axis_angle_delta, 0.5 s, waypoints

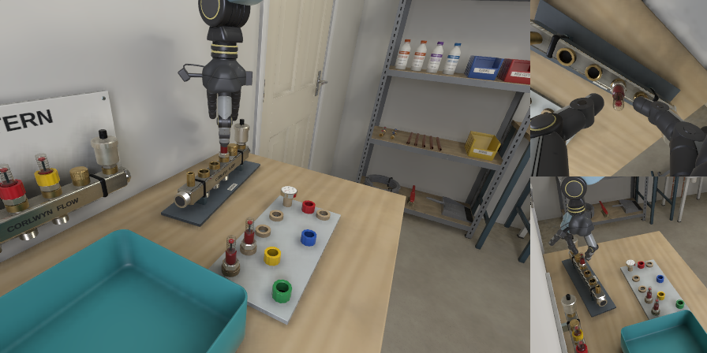R 862 -117 145, 0 0 -100, 70 -71 0, 38, tips 0 -32 176, 30 124 157, 0 29 178, -30 121 160. Camera 383 385 378, 50 -74 -45, -80 -59 7

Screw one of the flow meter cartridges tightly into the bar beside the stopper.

position: 0.0 0.0 0.3; rotation: 0.00 -0.01 -1.00 55.8; gripper: 3.8; thumb: 0.0 0.0 0.0; index: 0.0 0.0 0.0; middle: 0.0 0.0 0.0; ring: 0.0 0.4 -0.3
